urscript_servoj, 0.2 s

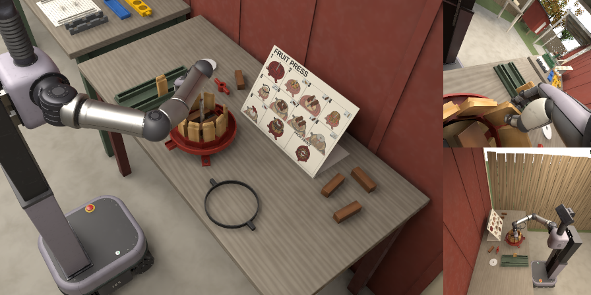R joints 80 53 95 87 -61 -75 -73, 487 -138 154, 0 -1 -100, -20 98 -1, 11, tips 12 25 105, 21 47 106, 5 50 105, -8 36 47. Torso joints 826. Base. Camera -82 -1151 1245, 38 52 -77, 81 -59 0
servoj([1.4028, 0.9233, 1.6634, 1.5119, -1.0619, -1.3082, -1.2806])
rq_move(221)
set_thumb([0.012, 0.025, 0.105])
set_index([0.021, 0.047, 0.106])
set_middle([0.005, 0.050, 0.105])
set_ring([-0.008, 0.036, 0.047])
set_torso([0.826])
set_base([0.000, 0.000, 0.0000])

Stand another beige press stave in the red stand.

servoj([1.3927, 0.9219, 1.6565, 1.5092, -1.0650, -1.2960, -1.2908])
rq_move(255)
set_thumb([0.018, 0.044, 0.099])
set_index([0.017, 0.033, 0.100])
set_middle([0.005, 0.044, 0.103])
set_base([0.000, 0.000, -0.0001])
